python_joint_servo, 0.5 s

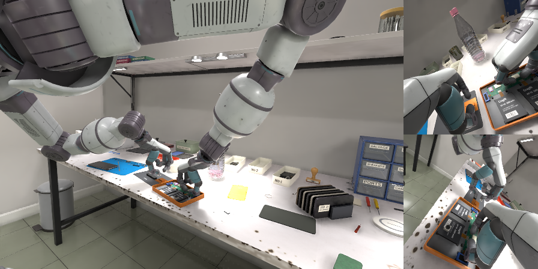R joints -34 125 12 125 -44 -4 109, 499 -252 6, 9 1 -100, 36 93 4, 5, tips 24 39 133, 27 75 135, 9 55 82. L joints 66 24 -72 128 10 -98 66, 516 -94 50, 2 -1 -100, -98 21 -2, 6, tips 24 -39 133, 26 -77 135, 8 -55 93. Torso joints 430. Base. Camera -151 -627 362, 88 45 -16, 46 -89 4
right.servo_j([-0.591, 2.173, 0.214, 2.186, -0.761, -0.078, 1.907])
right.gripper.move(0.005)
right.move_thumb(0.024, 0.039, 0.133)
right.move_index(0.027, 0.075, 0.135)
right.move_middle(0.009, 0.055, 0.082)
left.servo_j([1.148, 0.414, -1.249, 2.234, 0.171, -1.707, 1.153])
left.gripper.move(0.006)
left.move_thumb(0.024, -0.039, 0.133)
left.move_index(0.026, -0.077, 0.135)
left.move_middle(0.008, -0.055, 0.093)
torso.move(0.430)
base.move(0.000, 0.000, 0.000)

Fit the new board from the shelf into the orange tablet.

right.servo_j([-0.638, 2.124, 0.304, 2.132, -0.732, 0.081, 1.929])
right.gripper.move(0.000)
right.move_thumb(0.025, 0.041, 0.132)
right.move_index(0.028, 0.071, 0.133)
left.servo_j([1.148, 0.415, -1.248, 2.234, 0.172, -1.706, 1.153])
left.move_thumb(0.024, -0.039, 0.134)
left.move_index(0.027, -0.077, 0.136)
left.move_middle(0.009, -0.054, 0.092)
